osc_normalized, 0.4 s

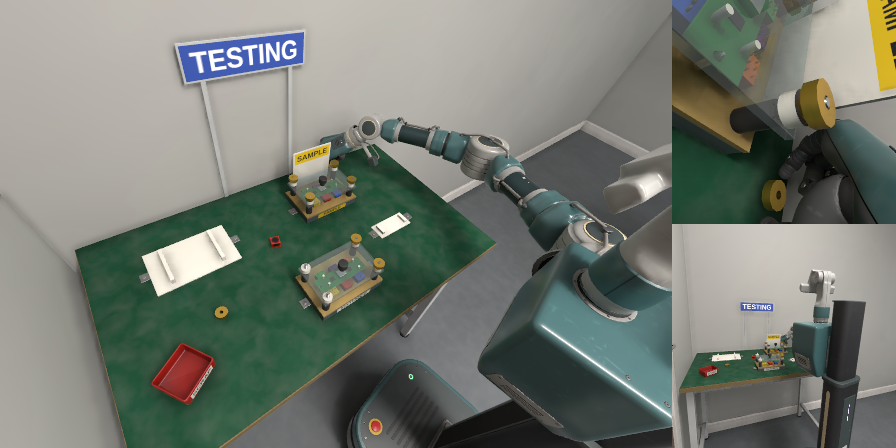R 763 -232 799, 39 -21 -90, 46 89 -1, 23, tips 15 20 124, 15 73 125, 6 44 74, -10 40 66, -21 39 60. Base. Camera 212 425 1460, 39 -54 -75, -73 -68 12

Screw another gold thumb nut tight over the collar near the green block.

[0.005, 0.006, -0.015, 0.000, 0.000, 0.000, 0.71, 0.001, 0.020, 0.000, 0.001, -0.033, 0.000, 0.000, 0.000, 0.000, 0.000, 0.000, 0.000, 0.000, 0.000, 0.000, 0.000, 0.000, 0.000]
